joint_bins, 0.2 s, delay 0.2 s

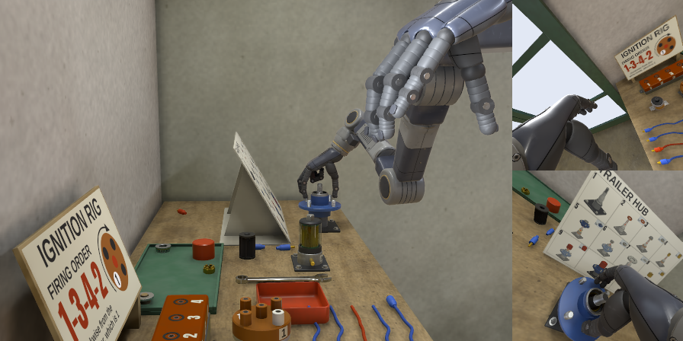R joints 94 34 -4 78 38 -98 -63, 187 -650 106, 0 0 -100, 96 -29 0, 71, tips 15 3 125, 25 89 126, 7 89 126, -10 41 59, -22 41 53. L joints 82 87 -46 98 84 -98 12, 426 411 411, 0 0 -100, -100 0 0, 96, tips 15 12 123, 21 -106 124, 4 -106 125, -13 -107 122, -28 -104 102. Torso joints 670. Base. Camera 702 902 461, -20 -96 -17, -98 21 0

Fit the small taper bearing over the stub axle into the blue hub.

121 128 129 154 127 114 152 200 128 129 128 128 128 128 128 128 128 128 128 129 128 128 129 128 128 128 128 128 128 128 255 128 128 128 128 128 128 128 128 128 128 128 128 128 128 128 128 128 128 128
